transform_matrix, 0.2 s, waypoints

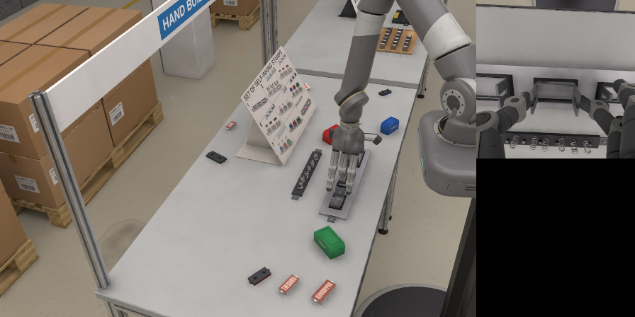R 345 -193 923, -1 -1 -100, 24 97 -1, 65, tips 0 -46 176, 30 95 176, 0 42 178, -30 108 170. Base. Camera 394 1196 2028, 18 -78 -60, -98 -17 -7
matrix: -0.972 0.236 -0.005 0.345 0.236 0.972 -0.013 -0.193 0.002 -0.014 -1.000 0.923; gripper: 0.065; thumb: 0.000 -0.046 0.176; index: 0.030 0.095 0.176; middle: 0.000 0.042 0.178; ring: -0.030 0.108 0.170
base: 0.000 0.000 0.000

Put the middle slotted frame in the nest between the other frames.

matrix: -0.972 0.235 -0.004 0.346 0.235 0.972 -0.002 -0.194 0.004 -0.003 -1.000 0.914; gripper: 0.051; thumb: 0.000 -0.036 0.174; index: 0.030 0.094 0.176; middle: 0.000 0.027 0.175; ring: -0.030 0.108 0.171
base: 0.000 0.000 -0.001
